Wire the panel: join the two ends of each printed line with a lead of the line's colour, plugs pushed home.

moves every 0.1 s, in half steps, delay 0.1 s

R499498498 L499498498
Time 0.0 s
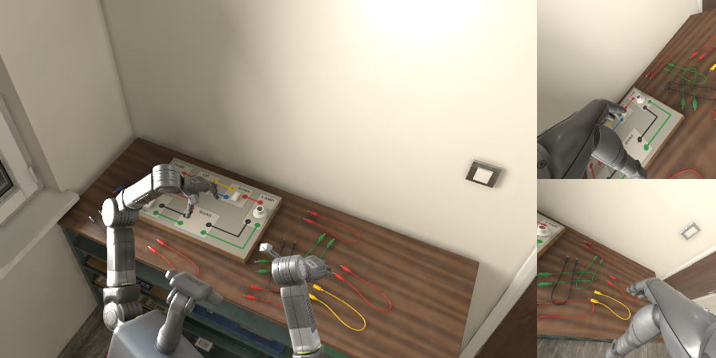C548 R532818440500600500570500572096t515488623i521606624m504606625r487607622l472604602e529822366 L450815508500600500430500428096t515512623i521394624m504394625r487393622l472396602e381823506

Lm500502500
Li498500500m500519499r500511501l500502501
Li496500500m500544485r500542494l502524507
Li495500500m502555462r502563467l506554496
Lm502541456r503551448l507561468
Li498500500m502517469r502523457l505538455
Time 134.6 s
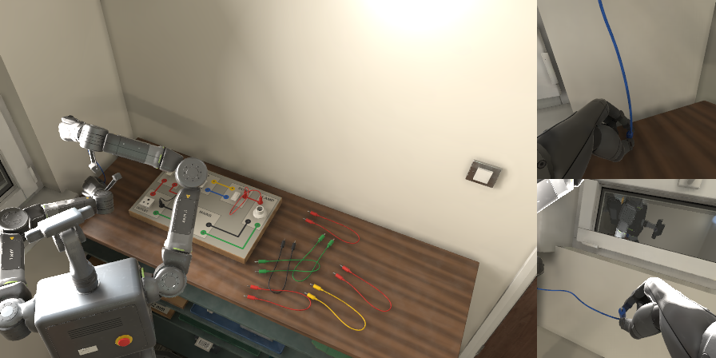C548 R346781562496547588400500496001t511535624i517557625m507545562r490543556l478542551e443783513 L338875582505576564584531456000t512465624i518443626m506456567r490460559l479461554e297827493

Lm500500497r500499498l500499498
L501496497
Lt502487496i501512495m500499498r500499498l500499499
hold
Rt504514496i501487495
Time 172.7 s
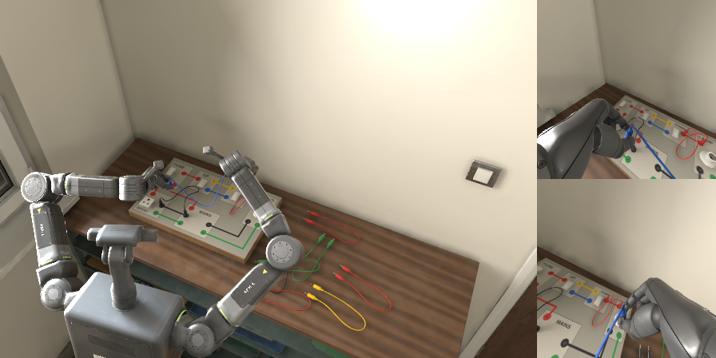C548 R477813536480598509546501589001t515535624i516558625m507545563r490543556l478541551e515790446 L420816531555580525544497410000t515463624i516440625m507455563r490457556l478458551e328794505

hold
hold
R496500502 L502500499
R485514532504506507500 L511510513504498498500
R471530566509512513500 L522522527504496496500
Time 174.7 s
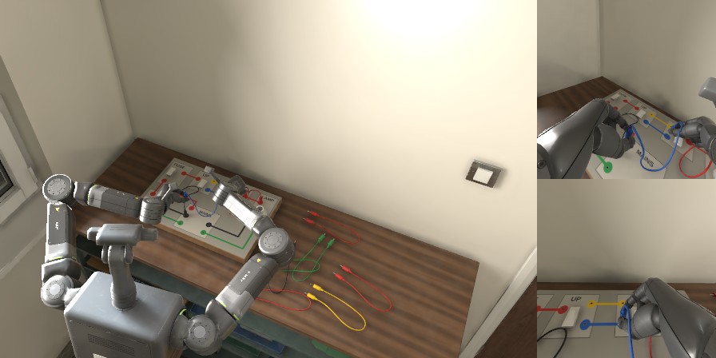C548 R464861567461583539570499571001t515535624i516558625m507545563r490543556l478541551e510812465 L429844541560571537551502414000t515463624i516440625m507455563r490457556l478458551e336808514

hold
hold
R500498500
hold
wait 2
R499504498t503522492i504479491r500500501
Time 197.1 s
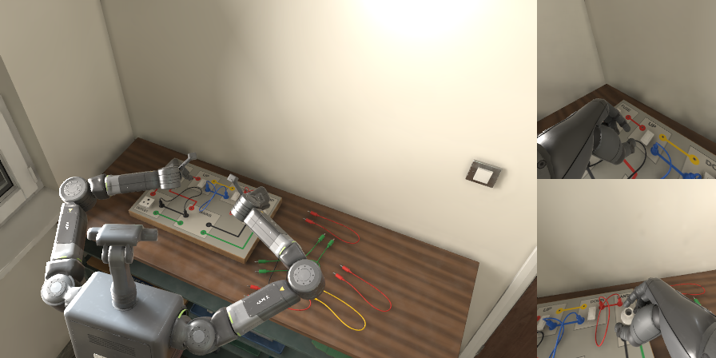C548 R487839537463580548580501560018t515524624i515569625m507544574r490540566l478539560e530807434 L428843570538588530555505416002t516465623i516441624m506457573r490460565l479461559e347813516

L478482527486520530500t499507502i499494502m500499502r500500501l500500501
L479486529488520529500
R497498499500498500500 L480488528488520529500
L480488528488520529500
L478490527488520530500i500499500
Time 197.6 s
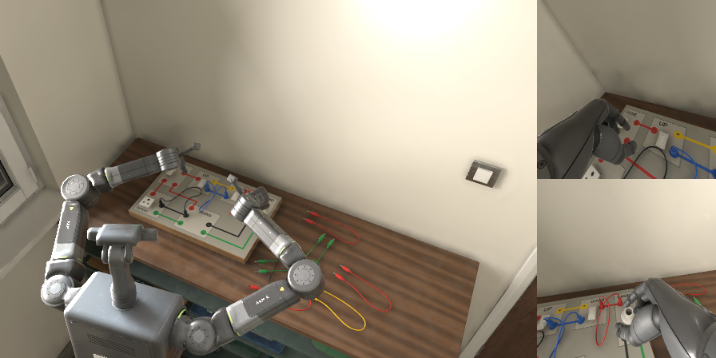C548 R486839537463580548580501560018t515524624i515569625m507544574r490540566l478539560e530807434 L423840576519597514539506408012t515472625i515435626m507456574r490460566l478461560e351809516

L478490527491520531500
L478492527493520530500
L481492525495520530500
L487496518496514520500e523492497
L492498506498506510500e512492496
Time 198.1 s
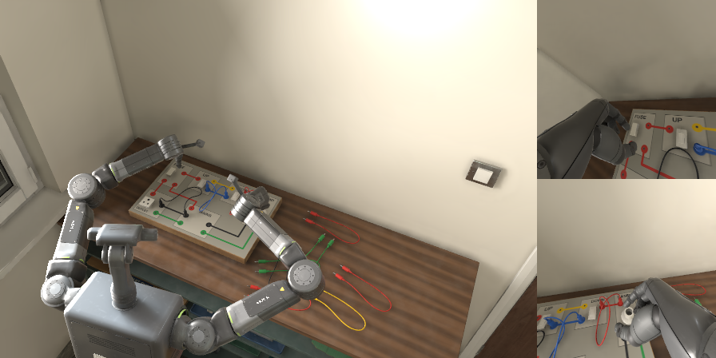C548 R487840537463580548580501561018t515524624i515569625m507544574r490540566l478539560e530807434 L418839582497600507522507403012t515472625i515434626m507456574r490460566l478461560e357807515

hold
hold
hold
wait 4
B500498500
B499493499
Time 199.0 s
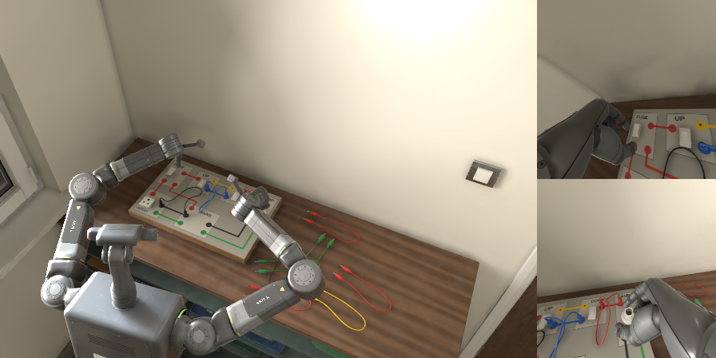C548 R487839537463580548580501561018t515524624i515569625m507544574r490540566l478539560e530807434 L418839582496600506522507403012t515472625i515434626m506456574r490460566l478461560e357806514

B499485497
B498477495
R504498496 B497468493
B496460491
B496454490
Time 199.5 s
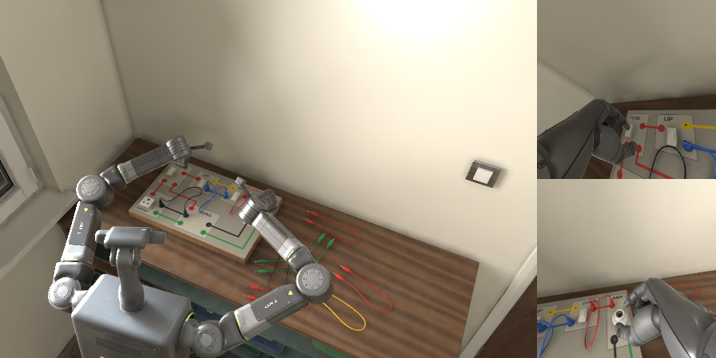C548 R498839532464580548581501559018t515524624i515569625m507544574r490540566l478539560e543807427 L430839578497600506520507402012t515472625i515434626m507456574r490460566l478461560e371806510

L503496496 B496448489
B495443488
B494439487
B494435486
B494432486
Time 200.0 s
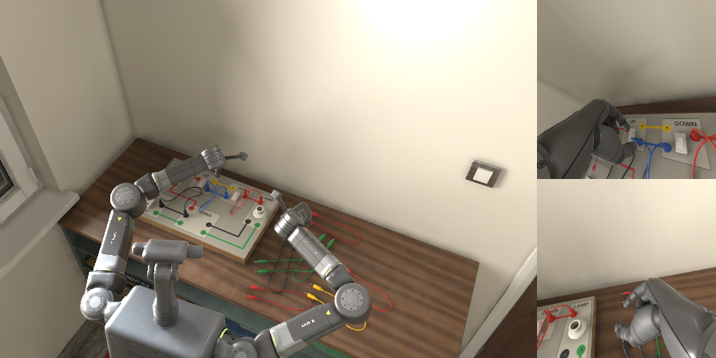C548 R529840517466580550583501556018t515524624i515569625m507544574r490540566l478539560e571807410 L464839566497600506516507402012t515472625i515434626m507456574r490460566l478461560e403806500

B493430486
B493430486
B493430485
B494432485
B494433486
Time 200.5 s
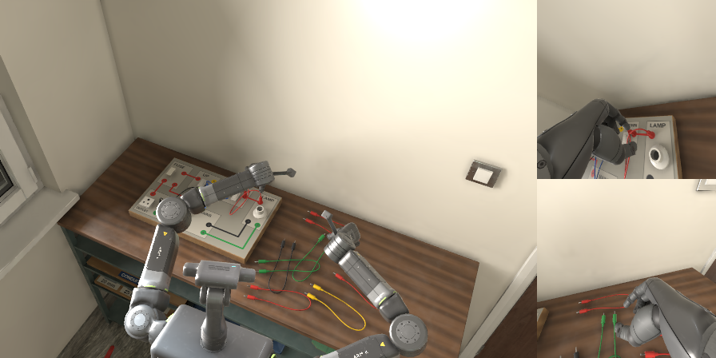C548 R568839496468580551586501551018t515524624i515569625m507544574r490540566l478539560e604807387 L505839548497600507511507401012t515472625i515434626m507456574r490460566l478461560e441806486

B494436487
B495441488
B495447488
B496453490
B496458491
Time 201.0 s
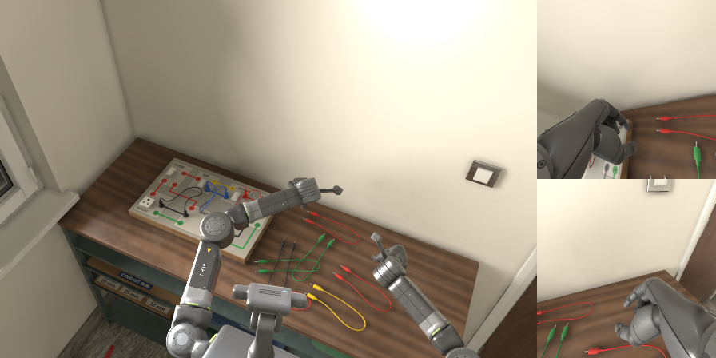C548 R601840476470580553588501548018t515524624i515569625m507544574r490540566l478539560e630807367 L540839532497600507507507400012t515472625i515434626m507456574r490460566l478461560e471806473

B497466493
B497474494
B498482496
B499490498
hold
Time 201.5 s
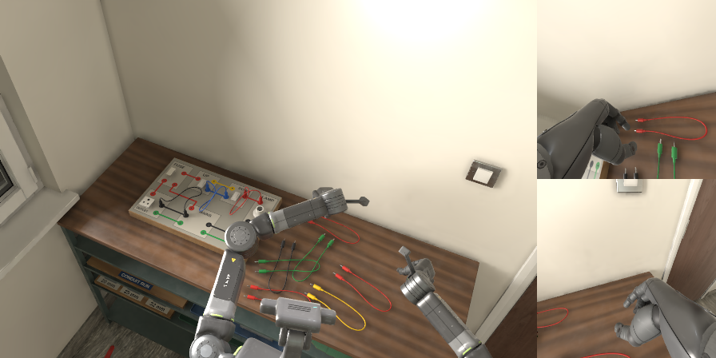C548 R615839466472580553589501546018t515524624i515569625m507544574r490540566l478539560e640807358 L556839523497600507505507400012t515472625i515434626m506456574r490460566l478461560e484806467

hold
hold
hold
hold
hold
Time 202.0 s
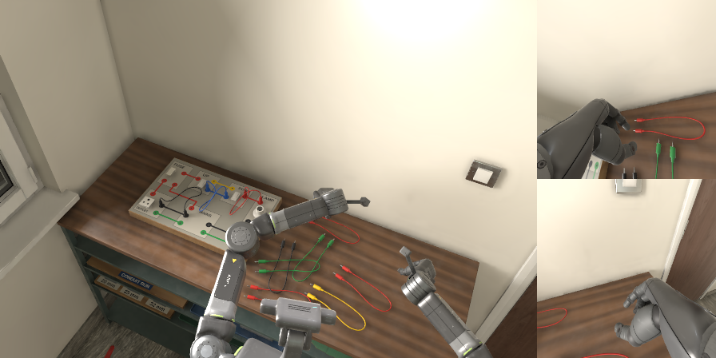C548 R615839467472580553589501546018t515524624i515569625m507544574r490540566l478539560e641807358 L555839523497600507505507400012t515472625i515434626m506456574r490460566l478461560e484806467

hold
hold
R515508512503494501500 L490504516500508513500
R535520525505490502500 L483512533502514526500
R544536529505488502500 L479520544502520535500
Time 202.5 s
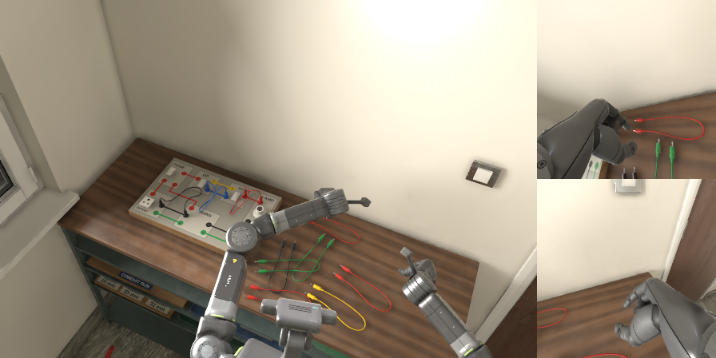C548 R617840468470579553588501548018t515523624i515569625m507544574r490540566l478539560e641809358 L554839525493599507502507400012t515472625i515434626m506456574r490460566l478461560e486807466

R534540523505488502500 L480524541502520535500
R520544512504490500500 L479528539505522536500
R509540504504494500500 L480532537506520535500
R503526501 L483536533508520534500
L485540528508520534500
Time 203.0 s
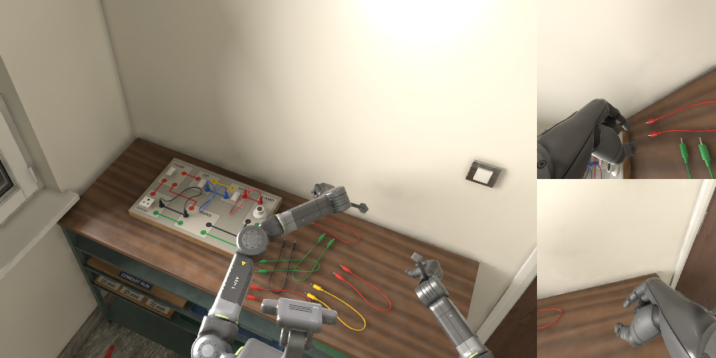C548 R623850472465577554584500554018t515523624i515569625m507544574r490540566l478539560e643816357 L550846535466593514483508402012t515472625i515434626m506456574r490460566l478461560e493811466

L486546525510520533500
L487550522513520534500
R495496498500498500500 L488554517514520533500
L491554513514522533500e504524504
R497498499 L493556508515520530500e504520503
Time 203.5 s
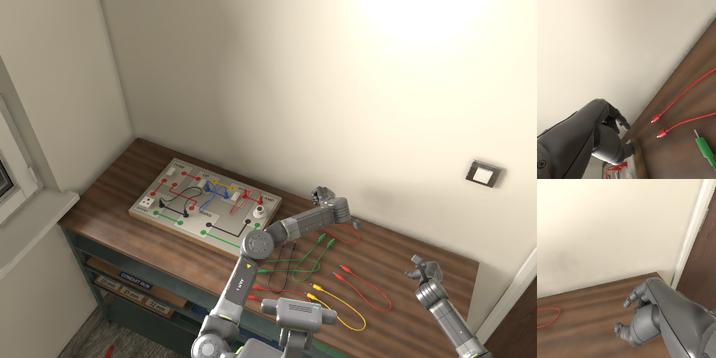C548 R623851472465577554584500555018t515523624i515569625m507544574r490540566l478539560e643816357 L547857542445579529464510407012t515472625i515434626m506456574r490460566l478461560e494817467

L494556505515520530500
L496560502511514521500
L496558502506508513500
L496540500
L496516500
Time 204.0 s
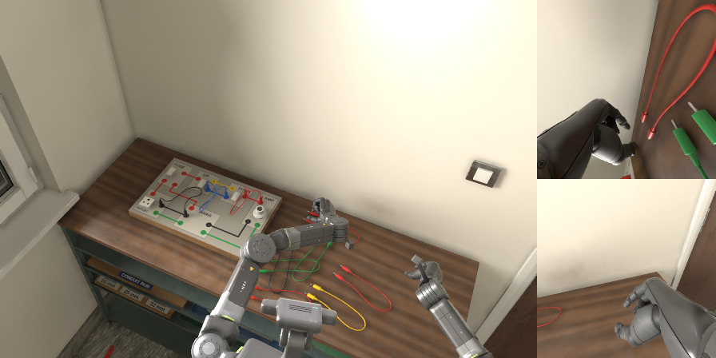C548 R624851472465577554584500555018t515523624i515569625m507544574r490540566l478539560e643816357 L546871544436564543452510413012t515472625i515434626m506456574r490460566l478461560e495823467

hold
hold
hold
L498516501
L496534502503498501500
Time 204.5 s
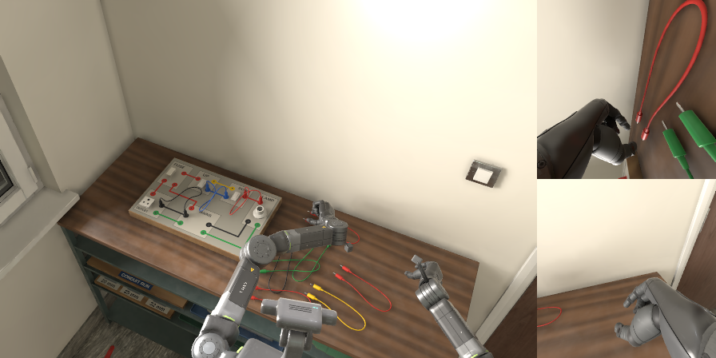C548 R623851472465577554584500555018t515523624i515569625m507544574r490540566l478539560e643816357 L546872544436564543452510413012t515472625i515434626m506456574r490460566l478461560e495824468

L496542500
L497532499
L497520499
L499516498
Lt501500500
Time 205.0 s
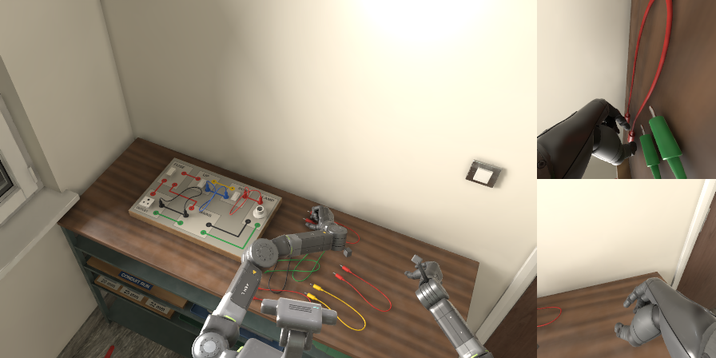C548 R623851472465577554584500555018t515523624i515569625m507544574r490540566l478539560e643816357 L546880544436563543453511413012t513472624i515434626m507456574r490460566l478461560e497828467

hold
L496504500t505500500
hold
Lt506500500
Lt504495501i500506500
hold
Lt503495500i500506500
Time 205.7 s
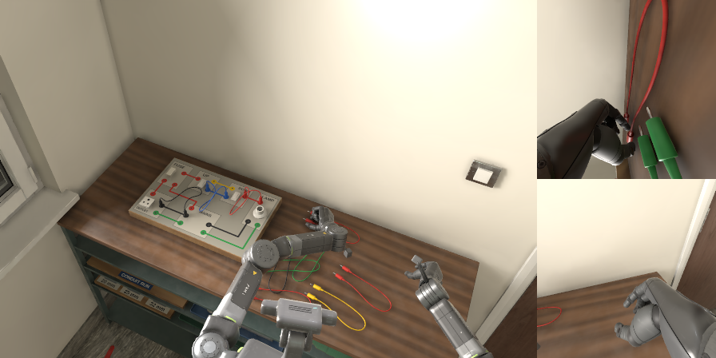C548 R623851472465577554584500555018t515523624i515569625m507544574r490540566l478539560e643816357 L546880544435563543453511413008t511470625i515438626m506456574r490460566l478461560e497829467

Lt504492500i501506500
Li501506500
R497496499 Lt504493500i501507500
Lt504493498i501508498
Lt505482493i503518492m500501497r500500498l501500498
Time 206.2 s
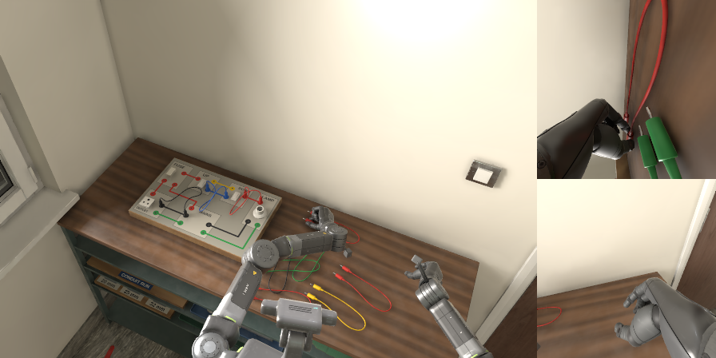C548 R623851472465577554584500555018t515523624i515569625m507544574r490540566l478539560e643816357 L546880544436563543453511413002t511466625i516443627m506456574r490460566l478461560e497829467

Lt506472488i505527486r500500497
Lt506470487i506529485m500500497l501500497
L498492496m500500497r500500497
L499470494m500500497r500500497l501500497
L503444492499508503500t507472488m500500497e489462501
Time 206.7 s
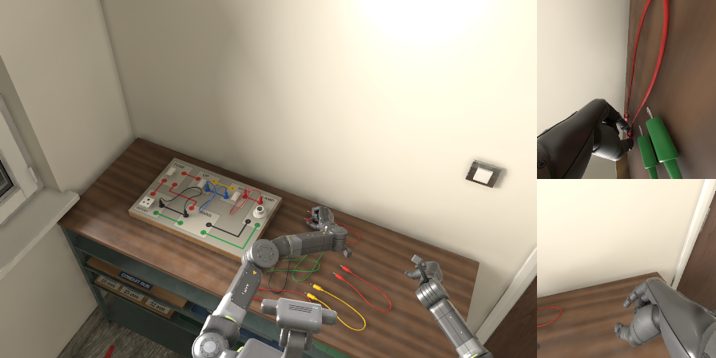C548 R624851472465577554584500555018t515523624i515569625m507544574r490540566l478539560e643816357 L546879544436563543453511413000t511464624i516444626m507456570r491460561l479461556e496828467

Re499494503 L507422487501520506500t506479492i504522490m500500497r500500497l500500498
L512418480503532510500t506487496i503515494m500500497l500500498
L517420476505538511500m500500497r499499497l500500498
L522424473508540512500t505486496m500500497l500499498
L528426470508540512500i501514495m500500497
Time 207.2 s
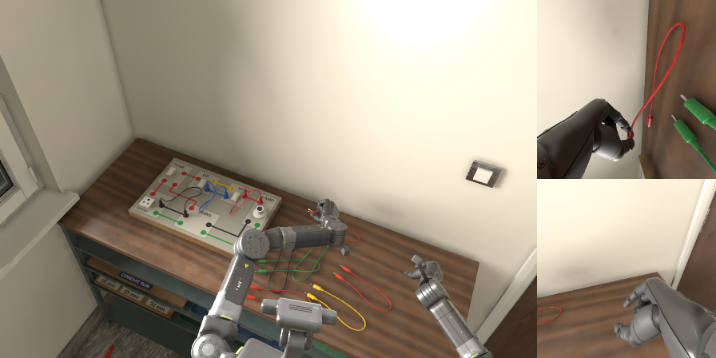C548 R623851472465577554584500555018t515523624i515569625m507544574r490540566l478539560e643815357 L550861540444557560432509427001t512466624i517444626m507456565r490459558l479460553e488815468

L530428467508540512500e470452495
L532430466510540511500m500499499r500499499l500499499e469452491
L532432466510540511500
L534432465511540508500
L536436464511542508500t503485495r500498499l500499499
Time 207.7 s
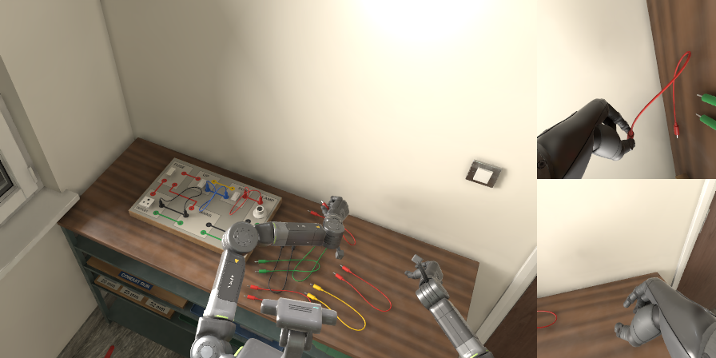C548 R623851472465577554583500555018t515523624i515569625m507544574r490540566l478539560e643815357 L559844533462547580412507454001t513466625i516444626m507455563r490458556l478459551e480804467

L536438464511540508500
L536438464513540507500
L536438464512540505500e475472490
L538438463513542504500e475474490
L538438463513542504500e479476490
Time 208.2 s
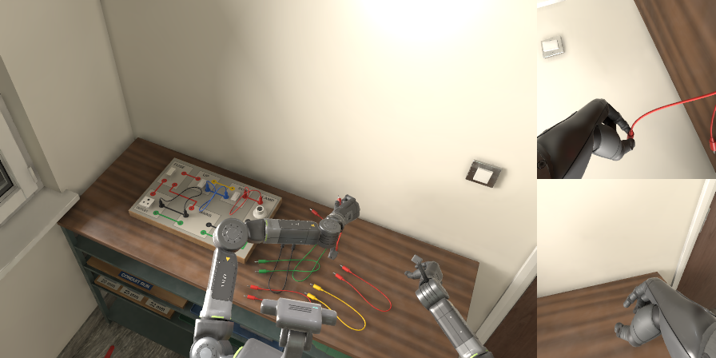C548 R623851472465577554584500555018t515523624i515569625m507544574r490540566l478539560e643815357 L569829525489537592401505486001t513466625i516444626m507455563r490457556l478458551e474797465

L536440464514540502500t502485495e480482492
L536438464514540502500
L535438467513540500500i502515494
L535436467513542500500
L533438468513542498500t503482494i503518493
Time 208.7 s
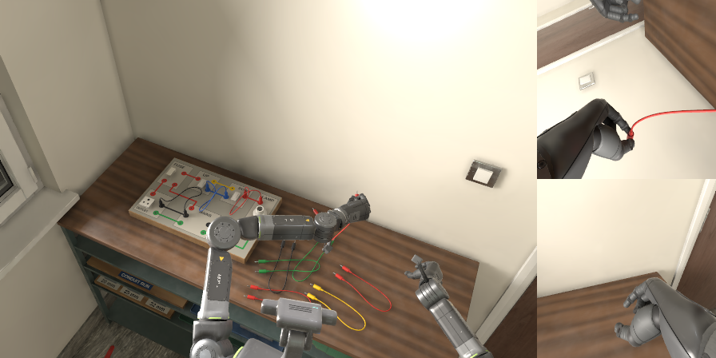C548 R623851472465577554584500555018t515523624i515569625m507544574r490540566l478539560e643815357 L579815517520526594402503520001t512466625i516444626m507455563r490457556l478458551e469793463

L533438468514542497500t503479493i503520492
L534438470514540497500t504476491i504522490
L533436472514540497500t504485495i499514494m500499499
L533432472513540496500t509490497i493512494
L528430475513542494500t515491498
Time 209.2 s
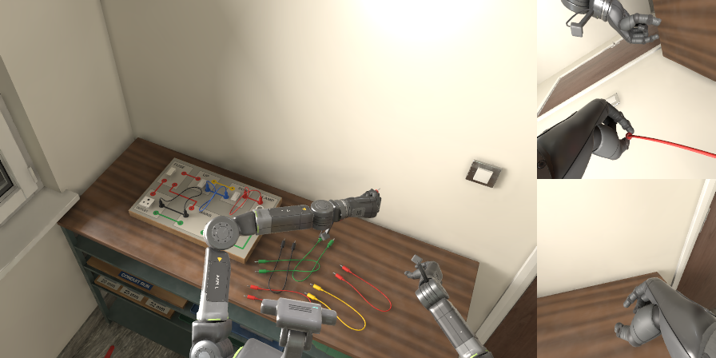C548 R623851472465577554584500555018t515523624i515569625m507544574r490540566l478539560e643815357 L589800510551515585414501551000t505462623i518445626m507455562r490457556l478458551e470785458

R487504497 L527426473511536495500i501514494
R468516494 L526416476507526496500t510485496i502513495e545450451
R449534496 L526412476505514497500t504484495e546460457
R442546505 L520412481e539470462
R445552514 L512426485t500484495e534478470
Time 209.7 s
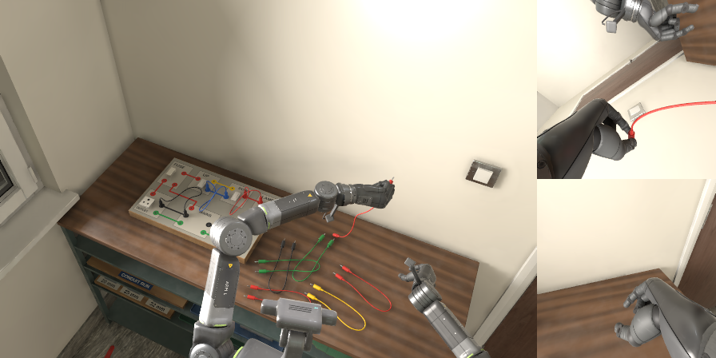C548 R616857472465577554584500555018t515523624i515569625m507544574r490540566l478539560e643816360 L596781504566508574425499567002t516466625i516444626m507454562r490457556l478458551e479774447

R449552523500502500500 L505436493e526486476
R458546528 Le514498493
R467542528 L497498499
R478530522 L497522499
hold
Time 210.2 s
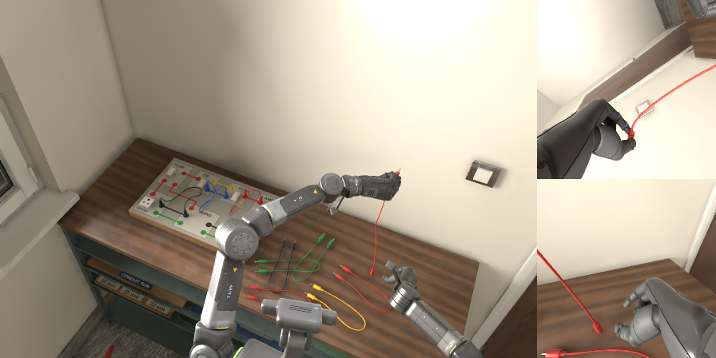C548 R607868478465577554584500554018t515523624i515569625m507544574r490540566l478539560e641821370 L598775503566509575425500566002t515466625i516444626m507454562r490457556l478458551e481773445

L496504497t500484495
L496496496500502500500
hold
hold
hold
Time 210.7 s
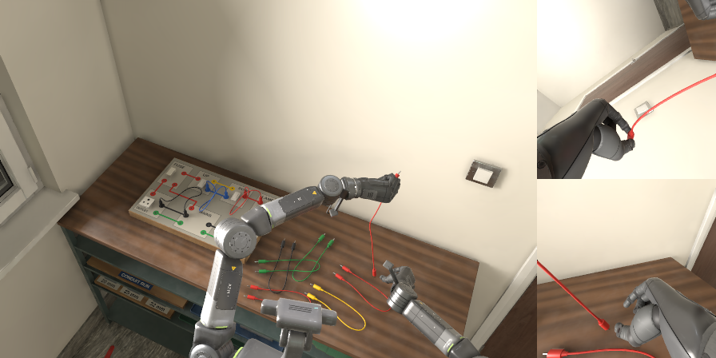C548 R607868479465577554584500554018t515523624i515569625m507544574r490540566l478539560e640821371 L598776503567509574426500567002t512466625i516444626m507454562r490457556l478458551e480774446

hold
R497498499
hold
hold
hold
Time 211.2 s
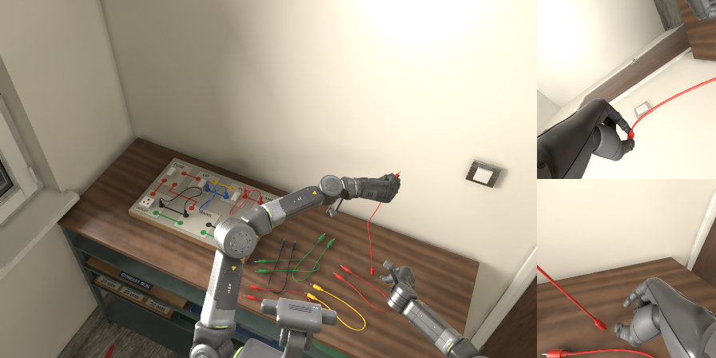C548 R607868479465577554584500554018t515523624i515569625m507544574r490540566l478539560e640821371 L598776503567509574426500567002t512466625i516444626m507454562r490457556l478458551e480774446

hold
hold
hold
R495498498499500498500i500501500
R481506498490500489500t500497500i500504500
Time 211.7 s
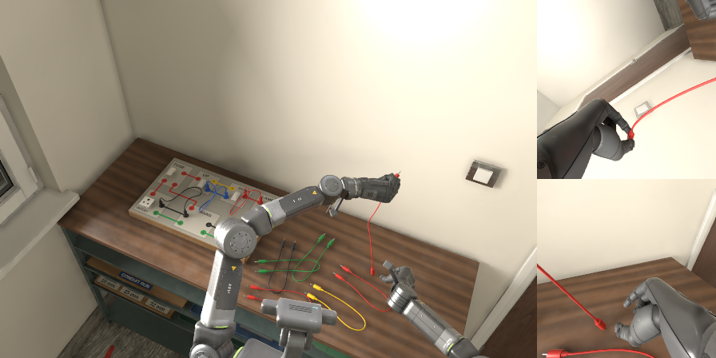C548 R607868479465577554584500554018t515523624i515570625m507544574r490540566l478539560e640821371 L598776503567509574426500567002t512466625i516444626m507454562r490457556l478458551e480774446

R465512497481500480500
R456514511476500474500i500502500e457466571
R457512526475500472500
R463512534483500479500
R471510530
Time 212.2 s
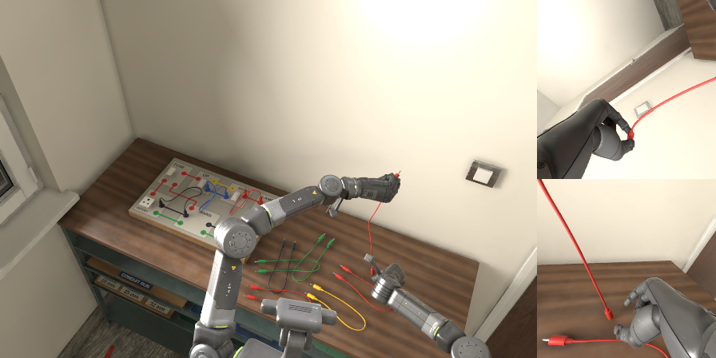C548 R599872482480589540583494555022t515521624i515573625m507544574r490540566l478539560e632815385 L597776503567509574426500567002t512466625i516444626m507454562r490457556l478458551e480773446

R484506517
R492498506500500500500
hold
hold
hold
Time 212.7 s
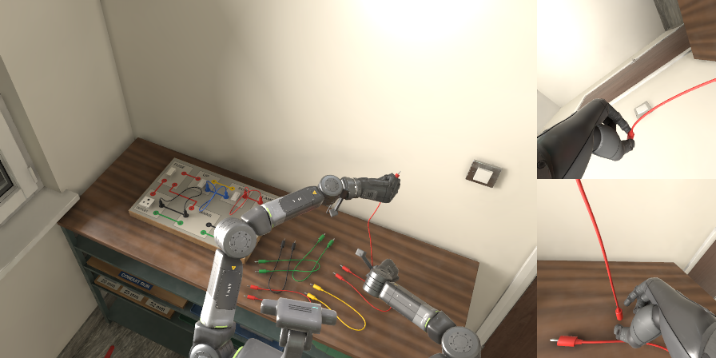C548 R597873484481590539583494555022t515521624i515573625m507544574r490540566l478539560e630815388 L597776503567509574426500567002t512466625i516444626m507454562r490457556l478458551e480773446

R495500507497500499500t500501500i500499500
R493502513494500501500t500507499i500493499m500500499r500500499l501500499
R490502512t500502500i500498500m499500500r500500501l501500500
Rt500504500i500495500
Rt500502500i500496500r500500501
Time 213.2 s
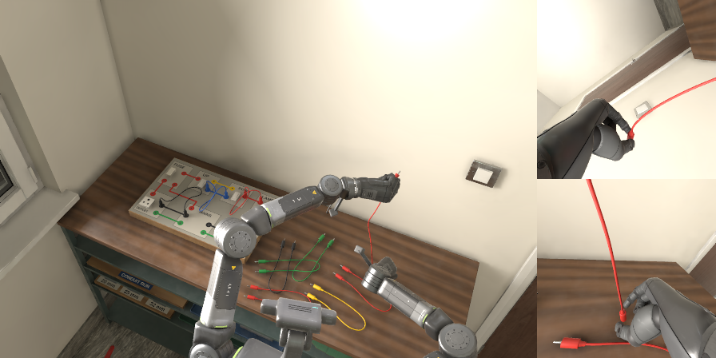C548 R596874486480591536583496555017t515524624i515569625m506543574r490540566l479539560e628816390 L597776503567509574426500567002t512466625i516444626m507454562r490457556l478458551e480773446

Rt500503500
Rt500503500i500495500
Rt500503500
Rt500503500i500496500
Rt499503500i500495500
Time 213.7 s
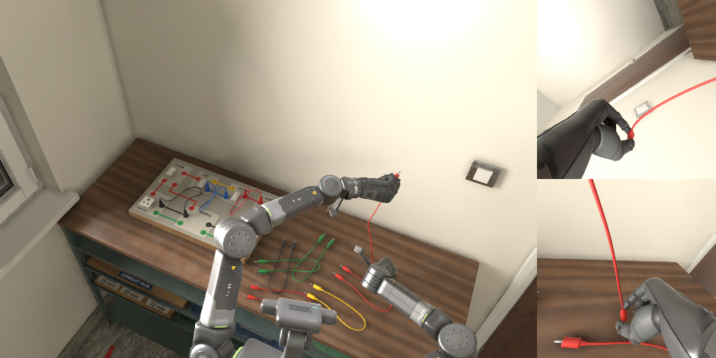C548 R596874486480591536583496555009t515529624i516563625m506543574r490540566l479539560e628816390 L597776503567509574426500567002t512466625i516444626m507454562r490457556l478458551e480773446

Rt499503500i500495500
Rt499503500i500495500
Rt500504500i500495500
hold
Rt501509497i502490496m501500499r500500499l500500499
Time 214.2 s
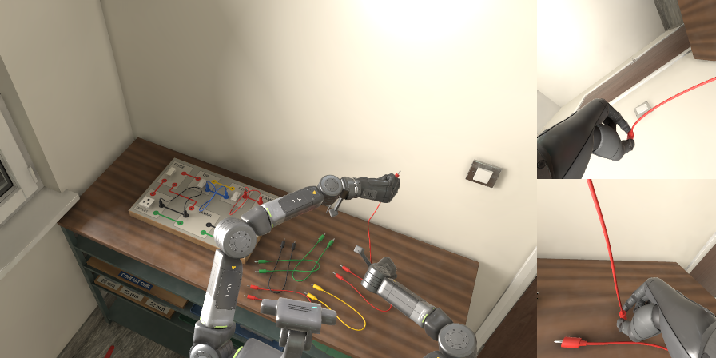C548 R596874486480591536583496555003t515532624i516557626m506543574r490540566l479539560e628816390 L597776503567509574426500567002t512466625i516444626m507454562r490457556l478458551e480773446

Rt502519493i504480491m501500497r500500497l500500497
Rt503527489i505473486
Ri503475487m500500497r500500497l501500497
Rt504519493i500481491m500500497r500500497l501501497
Rt506511497i500488495m500500497r500500497
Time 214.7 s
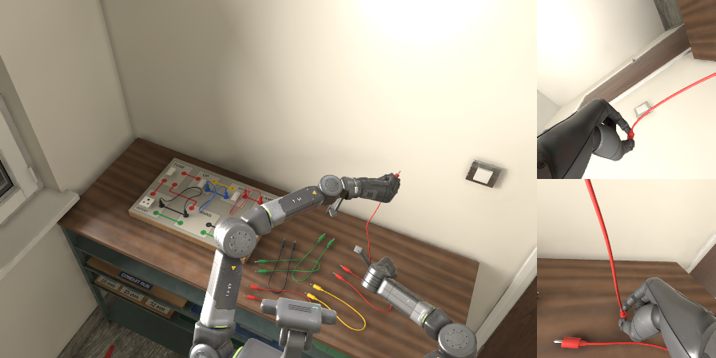C548 R596874486480591536583496555000t512534623i516555625m507544570r490540562l479539556e628816390 L597776503567509574426500567002t512466625i516444626m507454562r490457556l478458551e480773446

Ri502489496m500500497r500500497l500500498
Rm500500497r500500497l500500498
Rt502512496m500500497l500500498
Rm500500497r500501497l500501498
hold
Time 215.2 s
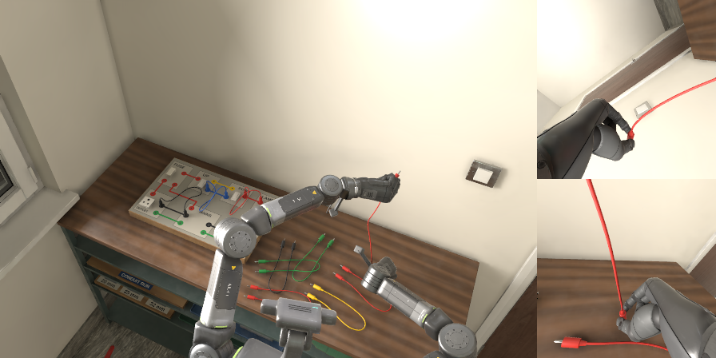C548 R596874486480591536583496555002t516533624i517556625m507544565r491540558l479540552e628816390 L597776503567509574426500567002t512466625i516444626m507454562r490457556l478458551e480773446

R501498497m500501497l500501499
Rr499501499l500501499 Lt501484495
hold
R499498498499498498500
Rr500502499l500501500
hold
